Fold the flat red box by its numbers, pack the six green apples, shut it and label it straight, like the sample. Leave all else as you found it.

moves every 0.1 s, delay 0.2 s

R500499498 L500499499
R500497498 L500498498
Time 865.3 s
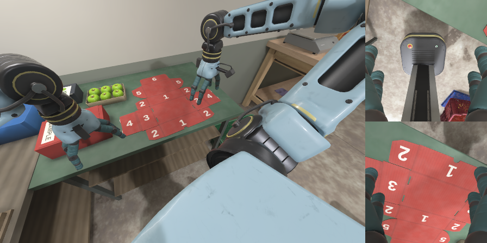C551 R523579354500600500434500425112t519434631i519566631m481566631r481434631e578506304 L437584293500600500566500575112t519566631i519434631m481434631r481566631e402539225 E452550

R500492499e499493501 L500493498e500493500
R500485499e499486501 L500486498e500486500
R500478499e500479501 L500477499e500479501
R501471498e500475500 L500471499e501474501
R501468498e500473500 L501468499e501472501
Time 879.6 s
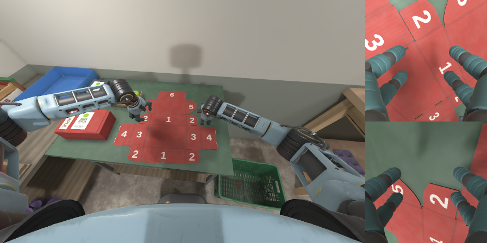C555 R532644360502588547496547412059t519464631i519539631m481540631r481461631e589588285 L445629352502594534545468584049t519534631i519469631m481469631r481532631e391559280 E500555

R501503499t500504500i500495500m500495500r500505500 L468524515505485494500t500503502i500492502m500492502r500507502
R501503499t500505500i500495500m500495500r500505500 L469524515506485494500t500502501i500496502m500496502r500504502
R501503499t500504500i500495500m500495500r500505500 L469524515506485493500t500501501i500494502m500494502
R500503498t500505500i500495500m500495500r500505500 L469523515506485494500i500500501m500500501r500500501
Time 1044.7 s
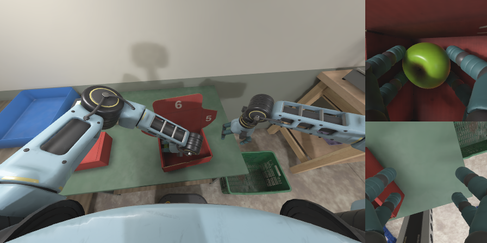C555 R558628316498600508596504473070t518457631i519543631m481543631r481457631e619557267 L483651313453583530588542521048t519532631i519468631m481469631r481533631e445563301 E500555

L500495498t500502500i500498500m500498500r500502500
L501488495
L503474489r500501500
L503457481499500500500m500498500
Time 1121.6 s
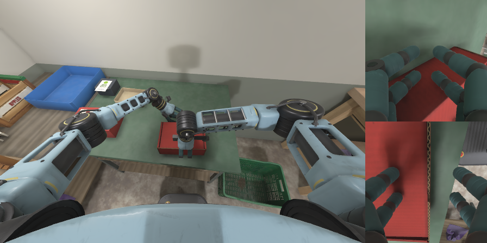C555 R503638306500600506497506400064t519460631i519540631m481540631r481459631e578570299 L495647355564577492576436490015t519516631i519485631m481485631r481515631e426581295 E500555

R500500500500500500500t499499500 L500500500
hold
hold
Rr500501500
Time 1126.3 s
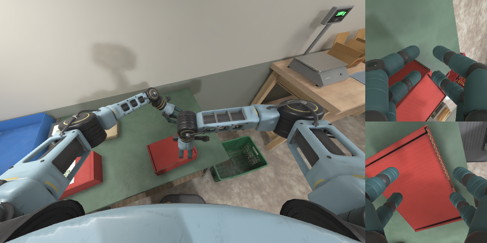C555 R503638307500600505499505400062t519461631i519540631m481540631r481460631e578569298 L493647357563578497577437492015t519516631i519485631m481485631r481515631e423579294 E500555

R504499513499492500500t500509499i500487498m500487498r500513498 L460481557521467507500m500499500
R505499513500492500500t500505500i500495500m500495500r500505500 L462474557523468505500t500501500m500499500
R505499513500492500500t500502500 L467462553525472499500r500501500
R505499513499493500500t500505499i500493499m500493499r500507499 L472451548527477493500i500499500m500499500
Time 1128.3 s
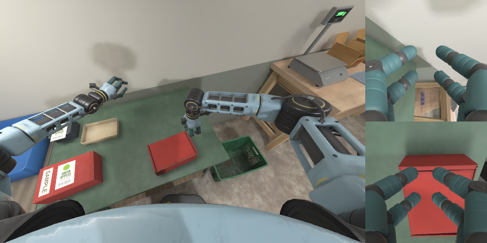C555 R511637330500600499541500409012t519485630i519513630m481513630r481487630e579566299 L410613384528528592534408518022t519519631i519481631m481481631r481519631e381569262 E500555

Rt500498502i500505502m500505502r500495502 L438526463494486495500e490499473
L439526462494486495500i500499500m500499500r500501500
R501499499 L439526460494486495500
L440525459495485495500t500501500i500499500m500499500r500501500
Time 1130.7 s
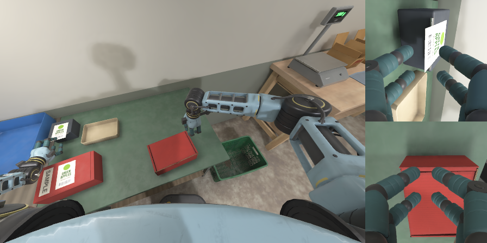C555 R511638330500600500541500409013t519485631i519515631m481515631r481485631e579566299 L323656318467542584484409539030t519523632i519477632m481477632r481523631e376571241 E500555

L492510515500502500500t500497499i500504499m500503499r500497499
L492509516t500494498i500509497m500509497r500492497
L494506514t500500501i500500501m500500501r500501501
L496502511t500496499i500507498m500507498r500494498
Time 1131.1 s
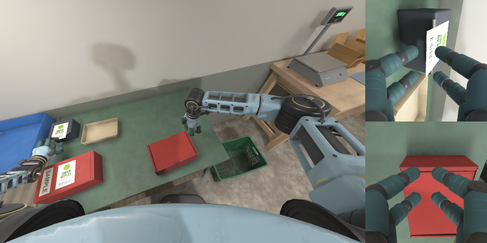C555 R511638331500600500541500409013t519485631i519515631m481515631r481485631e580566299 L321658322468543585485410540018t519518630i519484630m481483630r481517630e379578245 E500555

L498500508t500498501i500501502m500501502r500500502
L499499505t500497500r500499501
Lt500502501i500497502m500497502r500503502
Lt500497499i500506498m500505498r500495499
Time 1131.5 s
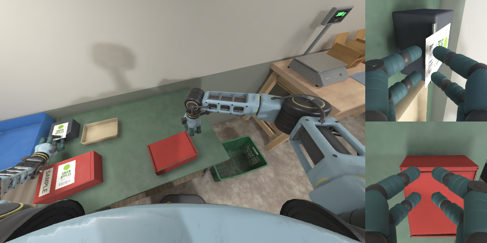C555 R511638330500600500541500409013t519485631i519515631m481515631r481485631e580566299 L320660326469543585485410540010t519514630i519488630m481487630r481514630e382582249 E500555

Lt500499501i500501500m500501500r500499501
Lt500496499i500507498m500507498r500494498
Lt500498501i500500501m500501501r500498501
Lt500498499i500504499m500503499r500496499
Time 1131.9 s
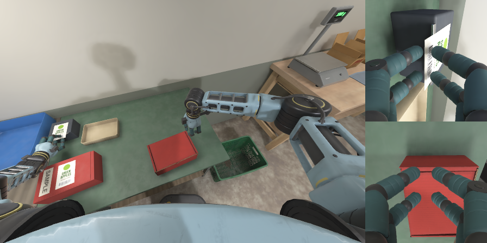C555 R511638330500600500541500409013t519485631i519515631m481515631r481485631e580566299 L319660326468543585485410540007t519513631i519489630m481488630r481512630e383583249 E500555

Lt500494497i500509496m500509496r500490496
Lt500499500i500502500m500502500r500498500
Lt500496499i500506498m500506498r500495498
Lt500493498i500511495m500510496r500488495
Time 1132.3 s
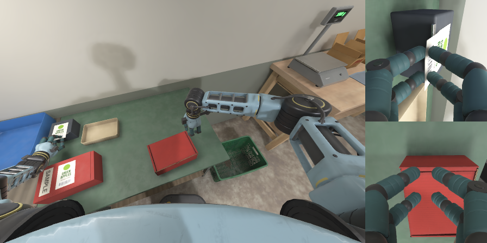C555 R511638330500600500541500409013t519485631i519515631m481515631r481485631e580566299 L319660326468543585485410540000t519509629i519494629m481493629r481508629e383583249 E500555

Lt500490496i500515492m500515493r500484492
hold
Lm500513493
Lt500492496
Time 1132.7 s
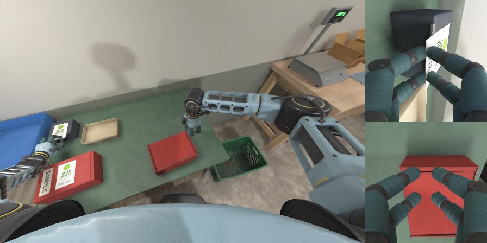C555 R511638330500600500541500409013t519485631i519515631m481515631r481485631e579566299 L319660327468542585485409540000t519508629i519495629m481495629r481507629e382583249 E500555

hold
hold
L502495498
L502490496
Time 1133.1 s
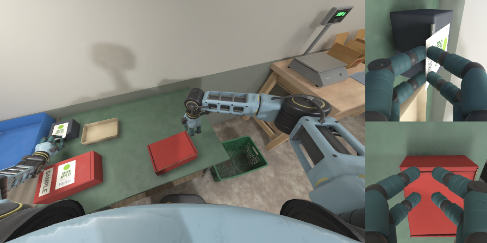C555 R511638330500600500541500409013t519485631i519515631m481515631r481485631e579566299 L319660327468542585485409540000t519508629i519495629m481495629r481507629e382583249 E500555

L503484493
L505478489
R502499498 L507470485
L510465484i500511494m500511494
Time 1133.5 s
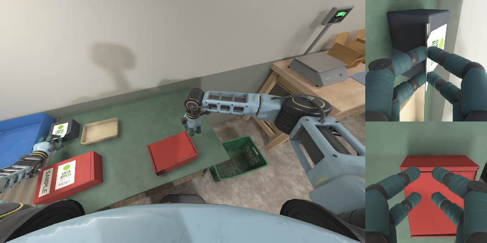C555 R511638330500600500541500409013t519485631i519515631m481515631r481485631e580566299 L320656325468543585485410540000t519508629i519496628m481495628r481507629e379576245 E500555

L520463484
L533466485501500501500
L548475487
L559485489502500501500
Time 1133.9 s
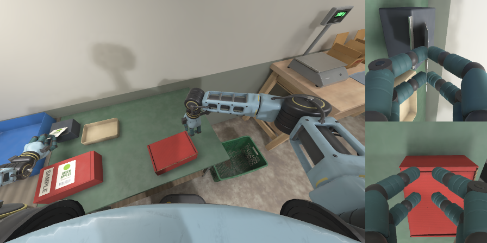C555 R511638331500600500541500409013t519485631i519515631m481515631r481485631e580566299 L325645320468542585485409540000t519508629i519496628m481495628r481507629e374560238 E500555

L566492490502500500500
L568496491503500500500
L568497491502500501500
L568498492502500501500
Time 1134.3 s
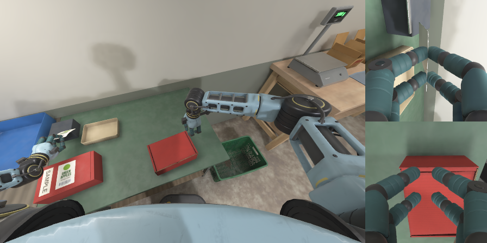C555 R511638331500600500541500409013t519485631i519515631m481515631r481485631e579566299 L346641317467540585485409538000t519508629i519496628m481495628r481507629e373551235 E500555

L568497492502500501500
L568497492502500501500
L568497491503499501500
L568498491
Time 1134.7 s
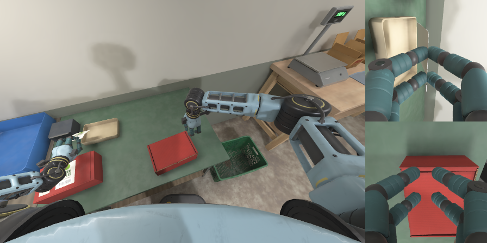C555 R511638331500600500541500409013t519485631i519515631m481515631r481485631e579566299 L369640315466538586486408536000t519508629i519496628m481495628r481507629e373551235 E500555

L568498492
L567497492502500500500
L567497492503500501500
L567498492e509542512
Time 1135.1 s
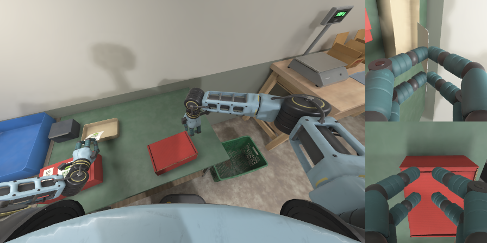C555 R511638331500600500541500409013t519485631i519515631m481515631r481485631e579566299 L391639312464536586486407534000t519508629i519496628m481495628r481507629e373559237 E500555

L566499492502500501500
L564499493502500501500
L561501493502499500500
L558502493502499500500
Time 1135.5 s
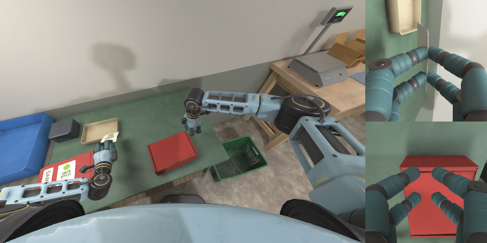C555 R511638331500600500541500409013t519485631i519515631m481515631r481485631e579566299 L414639310464534587487406531000t519508629i519496628m481495628r481507629e377574241 E500555

L557503493502499500500t500491496i500510495m500511495r500485492
L557503493502500501500
L556504492502500501500
L556504492
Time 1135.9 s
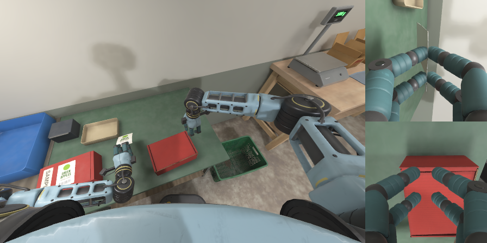C555 R511638331500600500541500409013t519485631i519515631m481515631r481485631e579566299 L433640308462532587487405529000t519507629i519496628m481495629r481507629e386591244 E500555

L557504493502500501500
L557503493e546538501
L557503493502500500500e549537489
L556503493e552535477
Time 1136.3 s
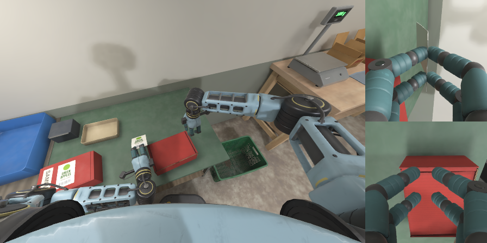C555 R511638331500600500541500409013t519485631i519515631m481515631r481485631e579566299 L452641306461529587489404527000t519507629i519496629m481495629r481506629e401605247 E500555

L555504492501500500500e555531472
L555504492502500501500e556524477
L555504492e557519480
L554504493502500501500e555513487
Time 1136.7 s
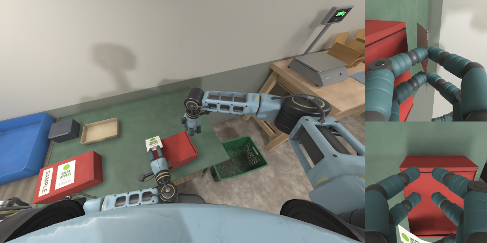C555 R511637331500600500541500409013t519485631i519515631m481515631r481485631e579566299 L471643304461528588489404525000t519507629i519496629m481495629r481506629e419616239 E500555

L545503494501500500500
L534502495
L520501497
hold
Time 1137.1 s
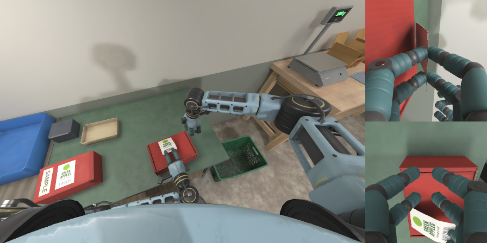C555 R511638331500600500541500409013t519485631i519515631m481515631r481485631e578566299 L487644302460526588490403524000t519507629i519496629m481495629r481506629e435620236 E500555

hold
hold
hold
hold
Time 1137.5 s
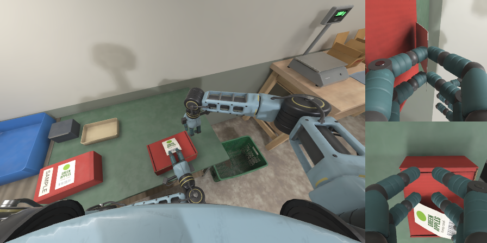C555 R511638331500600500541500409013t519485631i519515631m481515631r481485631e579566299 L489644302460526588489403524000t519507629i519496629m481495629r481506629e438620236 E500555

hold
L499500499
hold
hold
L499500499
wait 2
R483502493 L500506498497500499500
R465505487 L499511497494500497500
R449508482 L499515497491500496500
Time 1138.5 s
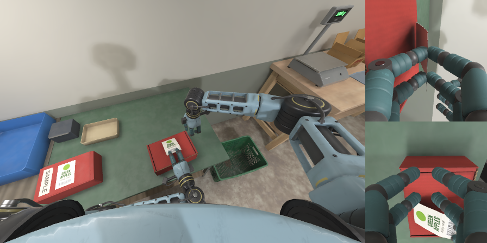C555 R510638331500600500541500409013t519485631i519515631m481515631r481485631e578566299 L489644302460526588489404524000t519507629i519496629m481495629r481506629e437620236 E500555

R442510480 L499514497489500495500
R442513480 L500513497489500495500
R447517481 L501510496489500495500
R461523485 L501507497
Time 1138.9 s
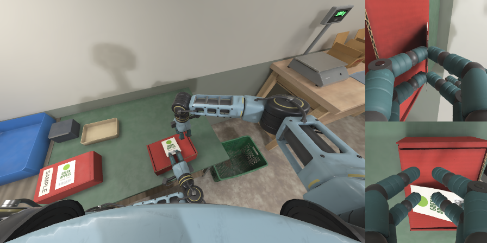C555 R494641325500600500541500409013t519485631i519515631m481515631r481485631e563570301 L489649301462537585485407534000t519507629i519496629m481495629r481506629e437620234 E500555

R477528490
R490526495
R497522498
R500517499 Li500509495
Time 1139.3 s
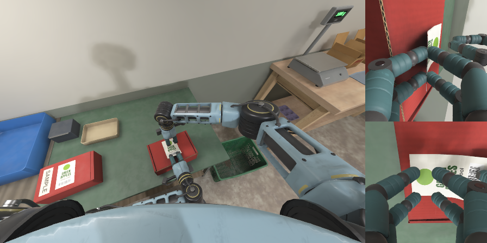C555 R482649321500600500541499409013t519485631i519515631m481515631r481485631e552574299 L489652301463545581482411541000t519507629i519496629m481495629r481506629e437620234 E500555

R500514499
R501509499
hold
hold
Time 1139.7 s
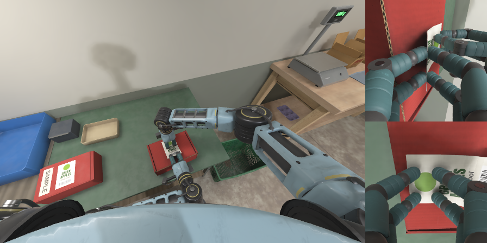C555 R481654321500600500541500409012t519486631i519515631m481515631r481486630e551576299 L489652301463545581482411541000t519507629i519495629m481495629r481506629e437620234 E500555

Rr500498501 L500498499t500494497i500508497m500509496r500488494
Rt499498501 Lt500498499i500503499m500503499r500496498
L500497499t500501500i500499500m500499500r500501500
Rt499497501r500497501 L500497499t500501500
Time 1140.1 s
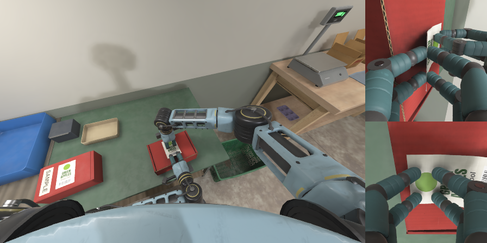C555 R481654321500600501541501409012t519487631i519515631m481515631r481486630e551576299 L489652301463545581482411541000t519507629i519495629m481495629r481507629e437620234 E500555

L500496499t500503500i500497500m500497500r500502500
L500496499t500501500i500500499m500500499r500500499
Rt499496502r500497502 Lt500506500i500493500m500493500r500506500
Ri500501501m500501501r500496502 L500497499t500507501i500491500m500492501r500507501
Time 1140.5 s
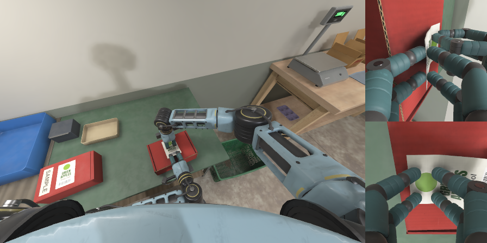C555 R481654321499600501541501409012t519486630i519514631m481514631r481486630e551576299 L489651301463545581481411541001t519509629i519492630m481492629r481509630e437620234 E500555

L500496498t500509502i500486501m500489502r500510502
Lt500507501i500487500r500508501
Rt499496502i500502501m500502501 Lt500505501i500490500m500494501
Rr500495502
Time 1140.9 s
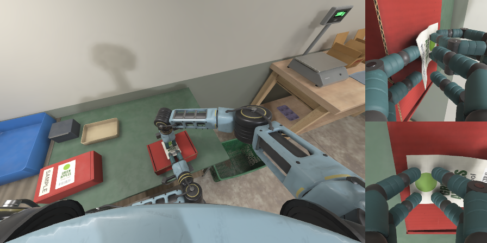C555 R481654321499600501541501409012t519486631i519514631m481514631r481486631e551576299 L489650301463545581482411541019t519517631i519481631m481484630r481516630e436620234 E500555

Rt499495502 L500499498i500496500
hold
L502500496i500498501
Ri500503500m500503500 L503500493
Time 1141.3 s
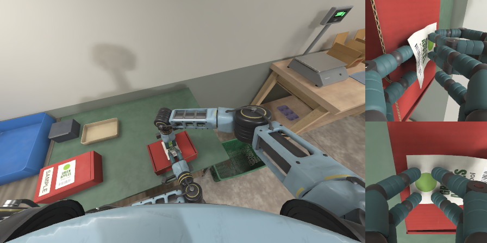C555 R481654321500600501541501409012t518486631i519514631m481514631r481486631e551576299 L489650301463545581482411541028t519520631i519476630m481480631r481520631e436620234 E500555

Rt500494502 L504500491i500499501
Rr500494502 L504499489i500500501
L505498488i500502500
L505498487i500503499
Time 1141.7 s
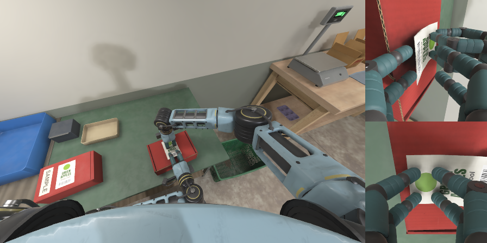C555 R481654321499600501541501409013t519486631i519515631m481516631r481486631e551576299 L490650299463545581482411541029t519520631i519476631m481480631r481520631e437620233 E500555

Rr500495502 L504499490i500503499
Ri500500501m500500501r500495503 L502500494
hold
Rr500494503 Li500501500
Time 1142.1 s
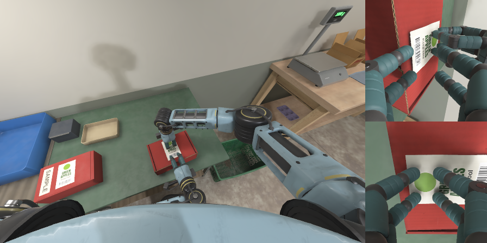C555 R481654321499600501541501409014t519485631i519516631m481516631r481485631e551576299 L492649295463545581482411541026t519520631i519478631m481480631r481520631e438620232 E500555

hold
Rm500499500
hold
Rr500495502
Ri500499500 L499500502
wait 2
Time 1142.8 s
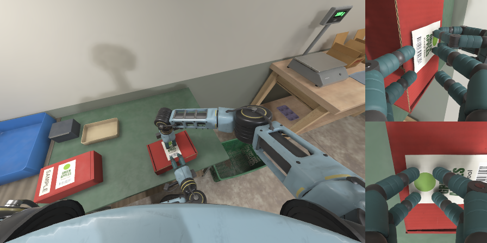C555 R481654321499600501541501409014t519485631i519515632m481515632r481485631e551576299 L492649295463545581482411541025t519520631i519479631m481480631r481520631e438620232 E500555

hold
hold
R502499496 L495497486499500499500t500501500i500499500m500499500r500501500e496499484
R505492490i500500499 L490493471498500499500t500503500i500497500m500496500r500504500e490497471
R509492481r500495501 L483487461498500499500e483493459
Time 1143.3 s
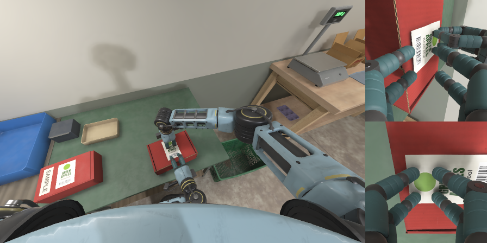C555 R481654321499600501541501409014t519485631i519515631m481515632r481485632e551576299 L492649295463545581482411541025t519520631i519479631m481480631r481520631e438620231 E500555

R511495474t500501500r500500499 L478482460498500499500t500505500i500495500m500495500r500505500e478490459
R510504477t500504498r500503498 L474480462498500499500e476486458
R506511486r500504498 L473479467t500504500i500496500m500496500r500504500e474484464
R502512495t500503499i500500501 L475482474499499500500
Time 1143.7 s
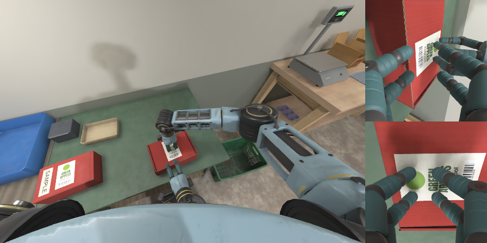C555 R484652314499600500541501409017t519481632i519515631m481515632r481481633e557576299 L486644282464548580480412544033t519524631i519475631m481476631r481524631e431617216 E500555

R501507498r500502500 L480486481499499500500
R503498495 L488492489
R505491489r500501500
R509490481r500502500 L499499498
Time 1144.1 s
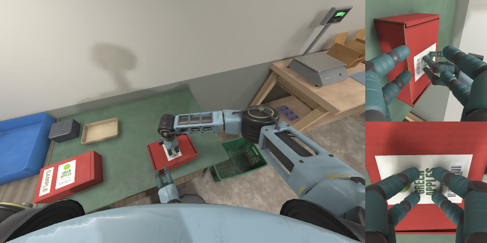C555 R485654313499600501541501409014t519485631i519515631m481515632r481484631e557577299 L478639274465550579479414546039t519527631i519473631m481473631r481527631e424613210 E500555

R511494474r500501500
R510505478
R506512486
R502512495
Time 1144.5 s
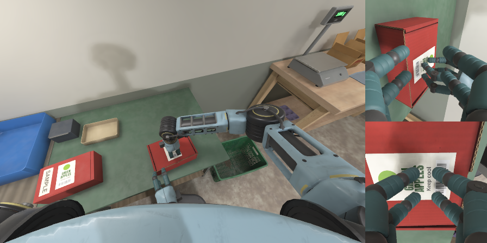C555 R488652306499600500541501409014t519485631i519515631m481515632r481485631e561576299 L478638273464550579479413546039t519527631i519472631m481472631r481527631e424613209 E500555

R501508499
hold
hold
Rm500500499r500499500
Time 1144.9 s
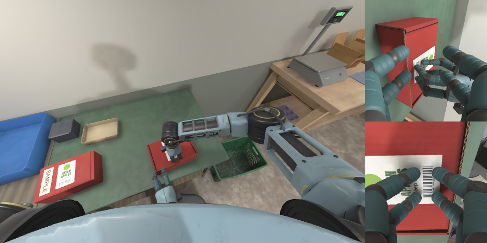C555 R488655305499600501541501409013t519486631i519515631m481515631r481486631e561577299 L478639274464550579479413545039t519527631i519472631m481472631r481527631e424613209 E500555

Ri500500499
L500499499
Rt500499501 L501499499
Rr500498501
L501500499
Ri500500501
Rt500498502
Rr500497502
R501502499
R502491500
R506478502t500494501i500503500m500503501r500494501
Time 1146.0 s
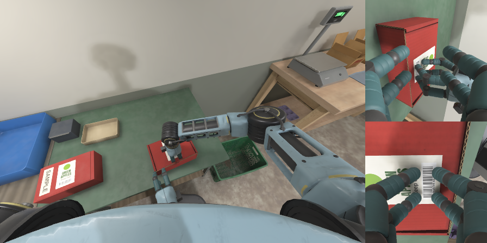C555 R488654305500600501541501409013t519486631i519515631m481515631r481486631e561577299 L478638273464550579479413545039t519527631i519472631m481472631r481527631e424613209 E500555

R517469510t500496500r500496500
R530468516t500496499i500505499m500505500r500497499
R540472521i500504500m500504500r500498499
R544475523t500497499i500505500m500505500r500497499
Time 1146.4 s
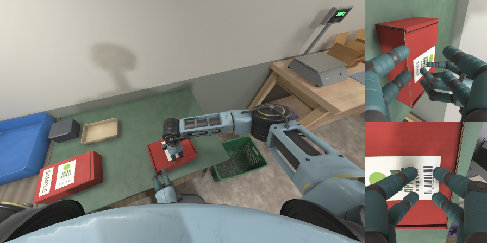C555 R492648306500600500541500409020t519481632i519517631m481517631r481481632e568573300 L478638273464550579479413546039t519527631i519472631m481472631r481527631e424613209 E500555

R545477524t500497500i500504500m500505500r500496500e538478496
R544477525t500495500i500505500m500505500r500495500e538480493
R544477524t500496500i500505500m500505500r500495500e535482491
R543477523t500495500i500505500m500505500r500495500
